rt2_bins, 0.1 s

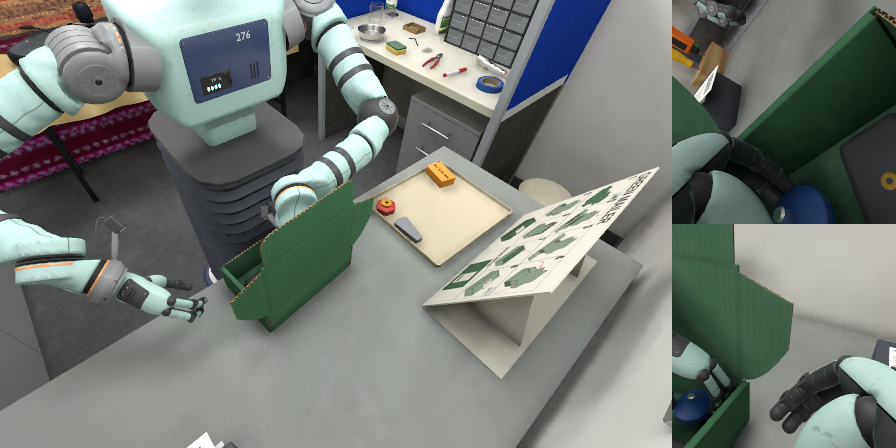R 394 -292 946, -6 64 -77, 100 10 0, 30, tips 13 18 104, 18 60 105, 3 61 105. L 444 -147 858, 12 6 -99, -46 89 0, 41, tips 13 -10 105, 17 -63 105, 3 -63 105. Base. Camera 771 -311 1484, -48 45 -75, 65 76 3

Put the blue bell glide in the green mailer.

0 128 128 128 128 128 128 160 128 128 128 128 128 128 128 128 128 128 128 124 128 128 128 173 128 128 128 128 128 128 128 128 128 128 128 128
